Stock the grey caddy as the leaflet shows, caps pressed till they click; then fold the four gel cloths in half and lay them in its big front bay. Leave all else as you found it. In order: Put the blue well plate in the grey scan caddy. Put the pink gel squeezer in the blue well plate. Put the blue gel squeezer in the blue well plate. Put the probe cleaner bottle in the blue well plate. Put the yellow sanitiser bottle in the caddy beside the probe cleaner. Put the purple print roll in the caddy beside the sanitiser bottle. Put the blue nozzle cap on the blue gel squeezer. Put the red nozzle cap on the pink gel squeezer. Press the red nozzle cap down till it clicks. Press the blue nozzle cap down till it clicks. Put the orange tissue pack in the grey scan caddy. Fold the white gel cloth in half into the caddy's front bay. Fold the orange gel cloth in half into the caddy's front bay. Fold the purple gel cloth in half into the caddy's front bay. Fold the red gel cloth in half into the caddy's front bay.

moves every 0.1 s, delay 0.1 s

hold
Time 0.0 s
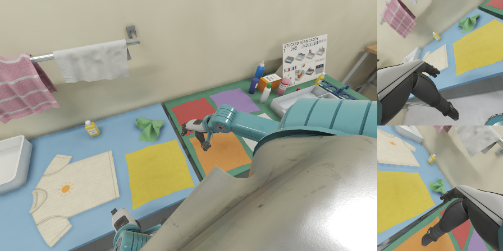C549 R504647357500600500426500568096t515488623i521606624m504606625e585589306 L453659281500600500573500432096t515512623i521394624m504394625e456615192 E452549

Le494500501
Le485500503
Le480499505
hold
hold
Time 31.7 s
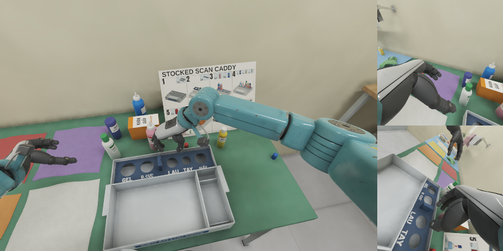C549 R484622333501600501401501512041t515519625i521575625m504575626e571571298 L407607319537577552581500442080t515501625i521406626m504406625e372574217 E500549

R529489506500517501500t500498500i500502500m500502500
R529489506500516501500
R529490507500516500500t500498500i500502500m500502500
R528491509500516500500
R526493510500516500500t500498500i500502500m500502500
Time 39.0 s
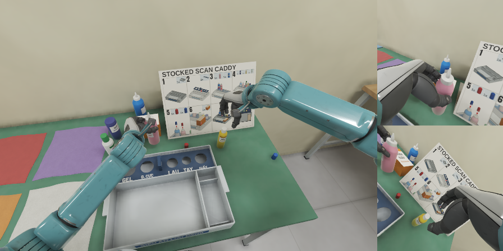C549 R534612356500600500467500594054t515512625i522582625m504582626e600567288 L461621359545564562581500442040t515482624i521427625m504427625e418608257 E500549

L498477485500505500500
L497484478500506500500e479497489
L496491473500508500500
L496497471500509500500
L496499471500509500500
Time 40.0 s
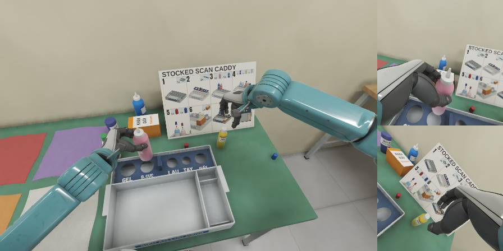C549 R534612356500600500467500594054t515512625i522582625m504582626e600567288 L458614333559564548563500422040t515482624i521427625m504427625e397603241 E500549

L499516490
L500515497
L500511499
hold
hold
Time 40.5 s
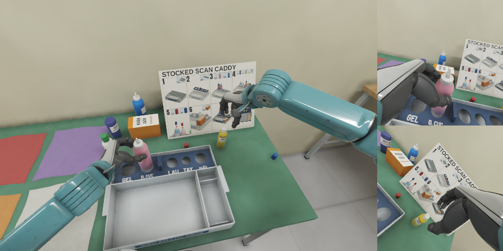C549 R534612356500600500467500594054t515512625i522582625m504582626e600567288 L458621329562564546560500420040t515482624i521427625m504427625e393601234 E500549

hold
L500501500
L500503501
L500505501
L500505500
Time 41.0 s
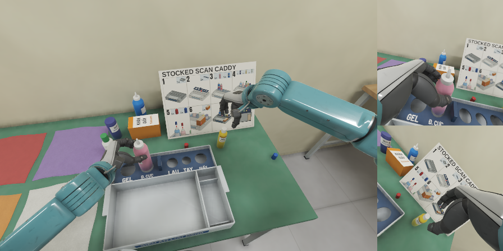C549 R534612356500600500467500594054t515512625i522582625m504582626e600567288 L458622329562564546560500420040t515482624i521427625m504427625e394601234 E500549

L500506500
L500505500
L500505500
L500505500
L500505500
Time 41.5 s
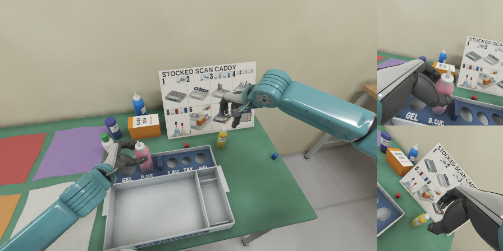C549 R534612356500600500467500594054t515512625i522582625m504582626e600567288 L458625329562564546560500420040t515482624i521427625m504427625e395602233 E500549

L500505499
L500505499
L500505500
L499506500
L500506500
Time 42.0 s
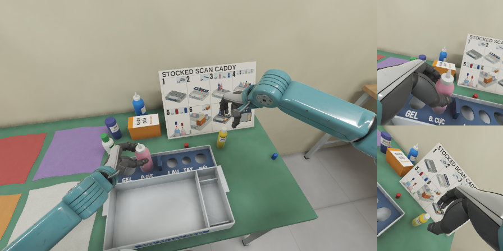C549 R534612356500600500467500594054t515512625i522582625m504582626e600567288 L458628329562564546560500420040t515482624i521427625m504427625e395602232 E500549

L500505500
L500505500
L500505500
L500505500e498499501
L500505500e498499501
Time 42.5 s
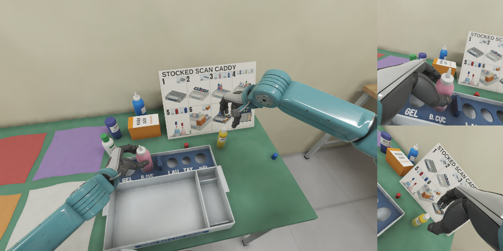C549 R534612356500600500467500594054t515512625i522582625m504582626e600567288 L458631329562564546560500420040t515482624i521427625m504427625e396603231 E500549

L499505500
L500505499
L500505500t500483497i500509498
L500505500
L500505500
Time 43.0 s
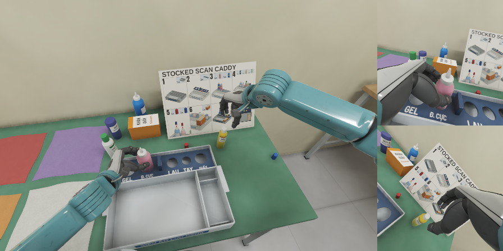C549 R534611356500600500467500594054t515512625i522582625m504582626e600567288 L458634329562564546560500420040t515482624i521427625m504427625e397603231 E500549

L500505500
L499506500
L500500500500500500500
hold
hold
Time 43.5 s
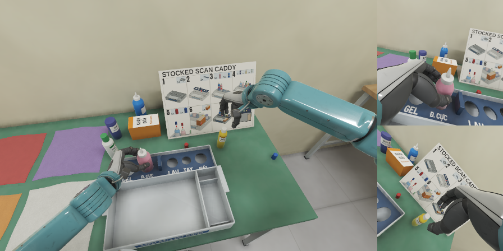C549 R534612356500600500467500594054t515512625i522582625m504582626e600567288 L458635329562564546560500420040t515482624i522427625m504427625e397603230 E500549

hold
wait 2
Lt500484497m500507498
L500500499t500493499i500504499m500503499
Lt500501500i500499500m500500501
Lm500499500
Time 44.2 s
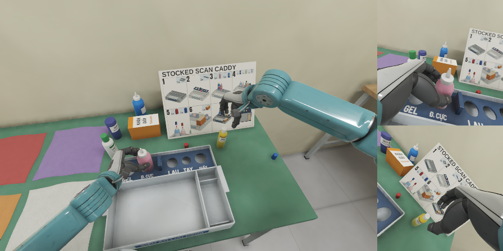C549 R534611356500600500467500594054t515512625i522582625m504582626e600567288 L458635329562564546560500420041t515483624i522427625m504427625e397603230 E500549

Lt500501500i500498500m500498500
Lt500502500i500498500m500498499
Lt500503500i500497500m500497500
Lt500508500i500492500m500491500
Lt500512500i500487500m500486500
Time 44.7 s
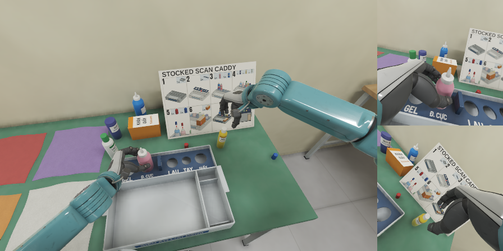C549 R534611356500600500467500594054t515512625i522582625m504582626e600567288 L458635329562564546560500420047t515486624i522423625m504424625e397603230 E500549

Lt500509500
hold
hold
Li499499500
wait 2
L494494495t500501500i500499500m500499500
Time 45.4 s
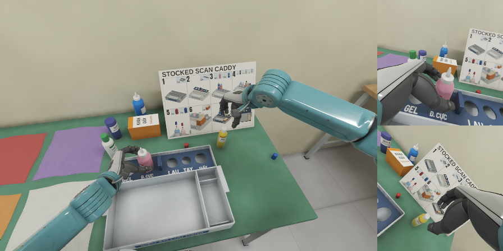C549 R534611356500600500467500594054t515512625i522582625m504582626e600567288 L458635329562564546560500420072t515497624i521410625m504410625e397603230 E500549

L486486491t500502500i500498500m500498500
L479478490500498500500
L475472494501496499500m500498500
L477471505502492498500e489491500
L480473518503488498500t500501500i500499500e502502509
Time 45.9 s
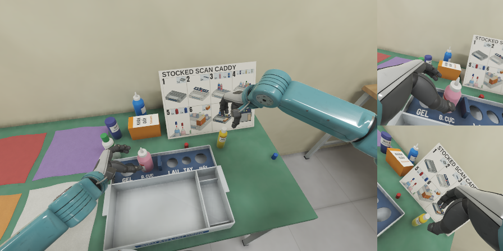C549 R534611356500600500467500594054t515512625i522582625m504582626e600567288 L450626326561563548562500422076t515499624i521408625m504408625e390598227 E500549

L483475527503485497500e513511515
L486478530503485497500m500499500e518514519
L487483533503486497500e519514524
L487487537503488498500
L488495540502492498500
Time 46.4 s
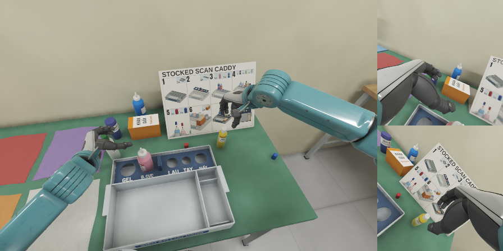C549 R534612356500600500467500594054t515512625i522582625m504582626e600567288 L440613342549557566581500441078t515499624i521407625m504407625e397603238 E500549

L490502542502495499500
L492508542e511500531
L493511542e509497531
L493513542e510496531
L493513542e512495531
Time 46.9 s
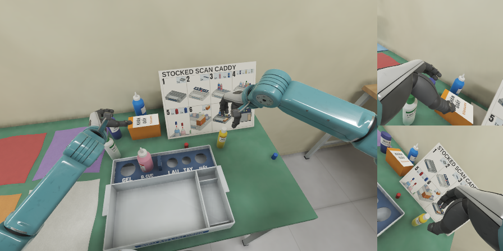C549 R534611356500600500467500594054t515512625i522582625m504582626e600567288 L435615362545555570584500446078t515499624i521407625m504407625e402604251 E500549

L494513542e513494532
L494513541e514492532
L497516541e518492532
L501519539e523491533
L506523536m500501500e528490532
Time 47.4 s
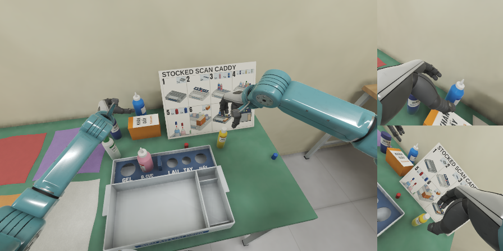C549 R534612356500600500467500594054t515512625i522582625m504582626e600567288 L432622385545555570584500446078t515499624i521407625m504407625e410600268 E500549

L510525533500499500500i500501500e532488532
L513525527t500499500
L513523521
L509517515
L507512509
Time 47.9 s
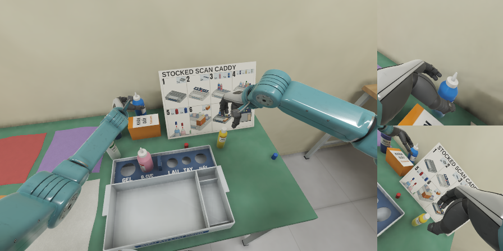C549 R534612356500600500467500594054t515512625i522582625m504582626e599567288 L437634401545555571584500446076t515499624i521408625m504407625e426594284 E500549

L504506504
hold
hold
hold
L500502501t500496500i500506500m500505500
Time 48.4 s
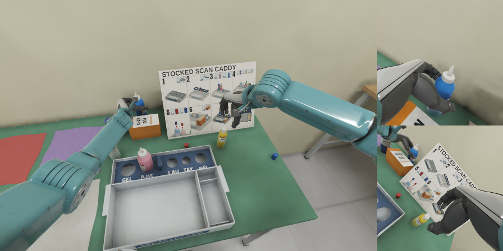C549 R534612356500600500467500594054t515512625i522582625m504582626e600567288 L439637403545555571585500447076t515499624i521408625m504407625e431591288 E500549

L500503503
Lt500496500i500505500m500505500
Lt500496500i500506500m500505500
Lt500496500m500505500
Lt500496500i500505500m500505500
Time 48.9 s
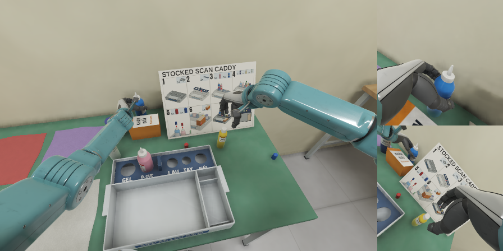C549 R534612356500600500467500594054t515512625i522582625m504582626e600567288 L439638404545555571585500447063t515493624i521417625m504415625e432589289 E500549

L500501500t500496500i500505500m500505500
Lt500496500i500505500m500505500
Lt500496500i500505500m500505500
Lt500496500i500505500m500505500
Lt500496500i500505500m500505500
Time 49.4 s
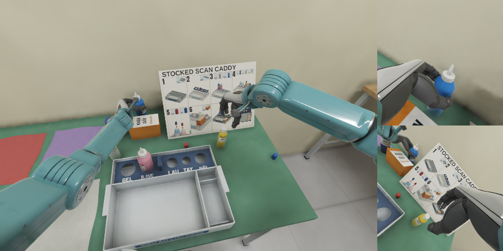C549 R534612356500600500467500594054t515512625i522582625m504582626e600567288 L439638404545555571585500447050t515488624i521424625m504423625e433589289 E500549

Lt500499500i501500500m500501500
Lt500493499i500503499m500501499
Lt501487499i500507499m500503499
Lt501484498i499510499m500505499
Li500510498
Lt501483498i500512498m500507499
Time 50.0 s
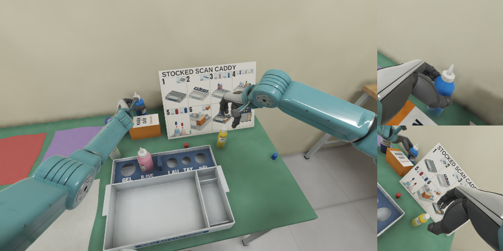C549 R534612356500600500467500594054t515512625i522582625m504582626e600567288 L440638404545555571585500447046t515486624i521425625m504424625e433589289 E500549

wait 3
L500491500
L500481499
L500470499
L501465498
L501461498
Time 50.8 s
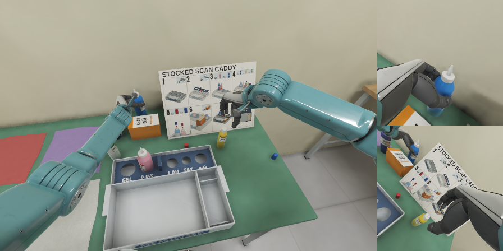C549 R534612356500600500467500594054t515512625i522582625m504582626e600567288 L439631404545555571585500447046t514486625i521426625m504424626e429592286 E500549

L501462496500501500500e482500496
L500464491500502500500e480501494
L499467485500503500500t503483497i499511498e479503490
L500477475500504500500e476508482
L500486468500506500500
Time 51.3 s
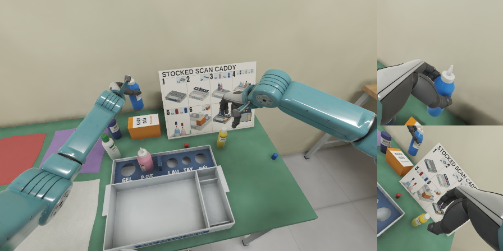C549 R534612356500600500467500594054t515512625i522582625m504582626e600567288 L440612400546555569583500445046t514486624i521426625m504424626e419593282 E500549

L500494464500507500500
L499496463501507500500
L499498463501507499500
L499499463500507499500e473502471
L499499463500507500500e473499471
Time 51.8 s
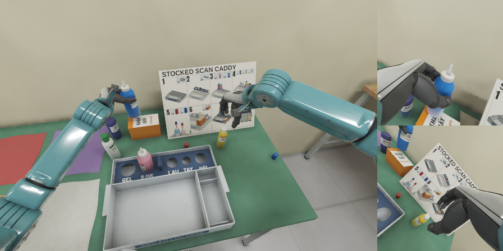C549 R534611356500600500467500594054t515512625i522582625m504582626e600567288 L440608381554555564577500436046t515486624i521426625m504425626e406598268 E500549

L499499463500507500500e475498471
L499499463500507500500e475496471
L499500463500508500500e475493471
L499501464500509500500e475489471
L500502464500509499500e475486471
